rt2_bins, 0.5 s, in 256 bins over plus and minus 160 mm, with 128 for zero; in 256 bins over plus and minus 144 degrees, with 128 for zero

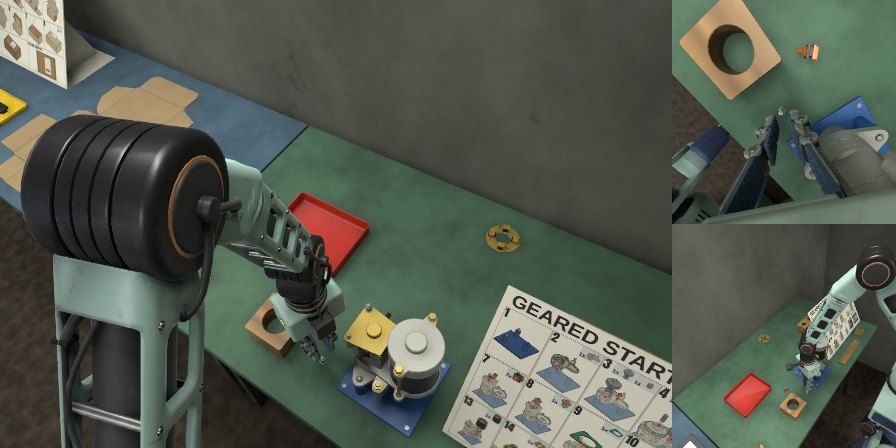R 385 133 915, -1 0 -100, 94 -34 -1, 19. Base. Camera 163 -159 1719, 45 42 -79, 58 -81 -10

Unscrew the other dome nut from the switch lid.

0 141 117 224 128 128 118 220 128 128 128
